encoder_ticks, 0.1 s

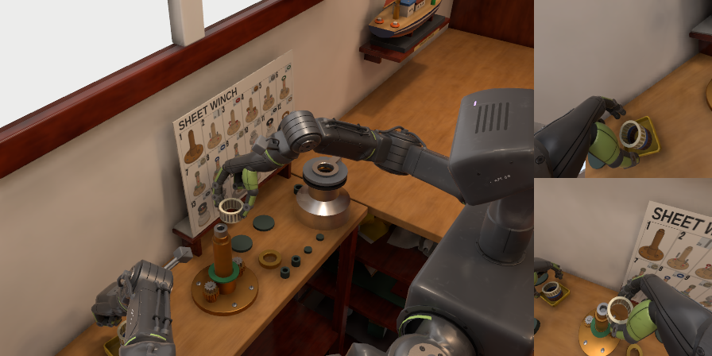R joints 74 25 -56 103 53 -85 74, 536 -12 222, 0 41 -91, 100 -1 -1, 46, tips 15 16 124, 24 76 126, 6 77 125, -10 42 56, -22 42 51. L joints 103 50 -117 96 63 -49 61, 581 260 86, 0 0 -100, -100 -1 0, 72, tips 15 -3 125, 24 -90 126, 6 -91 126, -10 -40 66, -21 -39 59. Torso joints 370. Base. Camera -53 669 979, 47 -64 -61, -81 -59 0
2886,2337,1414,3220,2649,1077,2885,46,15,16,124,24,76,126,6,77,125,-10,42,56,-22,42,51,3219,2616,718,3138,2769,1495,2738,72,15,-3,125,24,-90,126,6,-91,126,-10,-40,66,-21,-39,59,370,0,0,2048

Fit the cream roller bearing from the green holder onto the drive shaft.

2898,2284,1394,3192,2623,1065,2905,31,15,26,123,23,71,125,6,72,124,-10,42,56,-21,41,52,3220,2616,718,3138,2769,1494,2738,72,15,-4,125,24,-90,126,6,-91,126,-10,-40,66,-21,-39,59,370,0,0,2048
